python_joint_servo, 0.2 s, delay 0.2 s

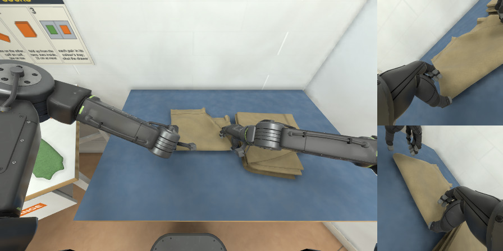R joints 77 63 -98 127 38 -49 56, 467 -156 59, 9 5 -99, 88 46 10, 48, tips 13 10 105, 18 70 105, 3 70 105, -11 71 102, -23 73 92. L joints 101 24 -124 123 37 -74 117, 469 53 60, 11 1 -99, -99 -2 -11, 49, tips 13 -9 105, 18 -70 105, 4 -71 105, -10 -71 102, -22 -70 93. Torso joints 655. Base. Head 0 49. Camera 132 -1 543, 66 0 -75, 0 -100 0
right.servo_j([1.339, 1.091, -1.707, 2.220, 0.657, -0.847, 0.982])
right.gripper.move(0.048)
right.move_thumb(0.013, 0.010, 0.105)
right.move_index(0.018, 0.070, 0.105)
right.move_middle(0.003, 0.070, 0.105)
right.move_ring(-0.011, 0.071, 0.102)
right.move_little(-0.023, 0.073, 0.092)
left.servo_j([1.770, 0.426, -2.172, 2.152, 0.652, -1.291, 2.048])
left.gripper.move(0.049)
left.move_thumb(0.013, -0.009, 0.105)
left.move_index(0.018, -0.070, 0.105)
left.move_middle(0.004, -0.071, 0.105)
left.move_ring(-0.010, -0.071, 0.102)
left.move_little(-0.022, -0.070, 0.093)
torso.move(0.655)
base.move(0.000, 0.000, 0.000)
head.move(-0.002, 0.849)

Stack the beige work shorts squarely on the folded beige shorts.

right.servo_j([1.290, 1.067, -1.749, 2.179, 0.546, -0.804, 1.042])
right.gripper.move(0.050)
right.move_thumb(0.013, 0.008, 0.105)
right.move_index(0.018, 0.071, 0.105)
left.servo_j([1.714, 0.400, -2.218, 2.111, 0.578, -1.273, 2.093])
left.gripper.move(0.050)
left.move_thumb(0.013, -0.008, 0.105)
left.move_little(-0.023, -0.073, 0.092)
